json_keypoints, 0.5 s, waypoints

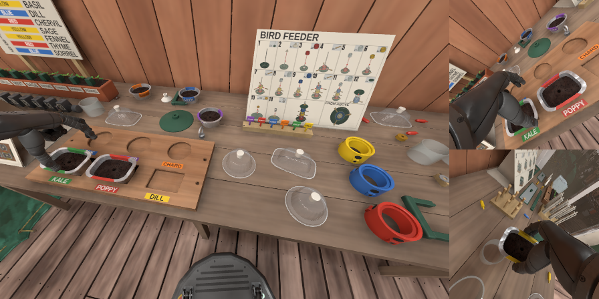R 369 -769 122, 0 0 -100, -16 -99 0, 65, tips 15 6 125, 24 87 125, 6 85 125, -10 42 56, -22 42 51. L 427 354 106, 3 -1 -100, -95 29 -4, 88, tips 15 5 124, 24 -98 125, 6 -98 125, -10 -40 66, -22 -39 60. Base. Camera 173 -11 395, 63 -3 -77, -4 -100 0
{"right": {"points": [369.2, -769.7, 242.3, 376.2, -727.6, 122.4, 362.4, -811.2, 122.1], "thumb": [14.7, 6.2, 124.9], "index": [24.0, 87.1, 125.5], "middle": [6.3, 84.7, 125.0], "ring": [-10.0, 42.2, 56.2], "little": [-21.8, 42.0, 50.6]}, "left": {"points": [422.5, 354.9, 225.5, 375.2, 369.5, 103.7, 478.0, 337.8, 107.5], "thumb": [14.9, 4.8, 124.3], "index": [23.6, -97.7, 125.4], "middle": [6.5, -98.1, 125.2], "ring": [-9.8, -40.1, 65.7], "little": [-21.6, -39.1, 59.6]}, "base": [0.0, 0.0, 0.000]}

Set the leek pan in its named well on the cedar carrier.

{"right": {"points": [370.3, -764.1, 246.0, 376.1, -729.6, 125.9, 364.7, -798.9, 126.0], "thumb": [15.2, 16.7, 125.0], "index": [22.8, 79.3, 125.6], "middle": [6.3, 81.0, 124.7], "ring": [-10.5, 41.6, 56.8], "little": [-21.3, 41.6, 50.9]}, "left": {"points": [423.5, 359.7, 223.4, 376.0, 373.9, 101.5, 478.9, 342.1, 105.4], "thumb": [15.2, 5.3, 124.3], "index": [23.7, -98.0, 125.4], "middle": [6.4, -98.7, 125.0], "little": [-21.4, -39.1, 59.7]}, "base": [29.3, 121.1, -0.159]}
